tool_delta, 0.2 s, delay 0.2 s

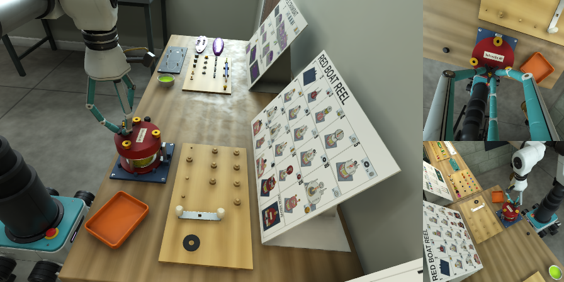R -190 406 471, 0 100 0, -31 0 -95, 21, tips 0 -27 199, 10 6 200, -10 5 200. Base. Camera 530, 4 68 73, 100 -6 0

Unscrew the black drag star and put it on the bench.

R500500500500500500531t500489500i516509500m484509500 B500500500
